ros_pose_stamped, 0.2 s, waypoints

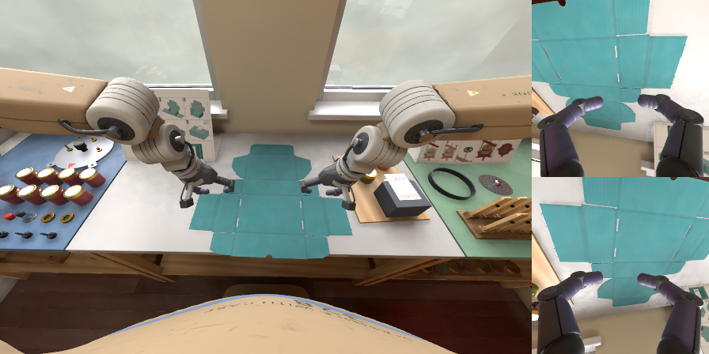R 388 -148 962, 21 20 -96, -5 98 20, 45, tips 0 -31 130, 0 31 131. L 387 148 962, 20 -20 -96, 5 98 -20, 46, tips 0 32 130, 0 -31 131. Base. Head 1 51. Camera 96 1 1402, 62 1 -78, 1 -100 0
right_pose: {position: {x: 0.3884, y: -0.1475, z: 0.9623}, orientation: {x: -0.013, y: 0.989, z: 0.101, w: 0.107}}
right_gripper: {position: 0.0453}
right_thumb: {thumb_x: 0.0000, thumb_y: -0.0314, thumb_z: 0.1301}
right_index: {index_x: 0.0000, index_y: 0.0305, index_z: 0.1306}
left_pose: {position: {x: 0.3873, y: 0.1479, z: 0.9624}, orientation: {x: 0.014, y: 0.989, z: -0.101, w: 0.102}}
left_gripper: {position: 0.0455}
left_thumb: {thumb_x: 0.0000, thumb_y: 0.0316, thumb_z: 0.1300}
left_index: {index_x: 0.0000, index_y: -0.0306, index_z: 0.1307}
base: {forward: 0.0000, left: 0.0000, turn_left: 0.000}
head: {pan: 0.014, tilt: 0.893}

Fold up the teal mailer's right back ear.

right_pose: {position: {x: 0.3940, y: -0.1519, z: 0.9573}, orientation: {x: -0.017, y: 0.989, z: 0.102, w: 0.109}}
right_gripper: {position: 0.0427}
right_thumb: {thumb_x: 0.0000, thumb_y: -0.0274, thumb_z: 0.1301}
right_index: {index_x: 0.0000, index_y: 0.0282, index_z: 0.1306}
left_pose: {position: {x: 0.3879, y: 0.1429, z: 0.9524}, orientation: {x: 0.009, y: 0.990, z: -0.103, w: 0.101}}
left_gripper: {position: 0.0418}
left_thumb: {thumb_x: 0.0000, thumb_y: 0.0276, thumb_z: 0.1300}
left_index: {index_x: 0.0000, index_y: -0.0257, index_z: 0.1307}
base: {forward: 0.0002, left: 0.0007, turn_left: 0.000}
head: {pan: 0.004, tilt: 0.899}
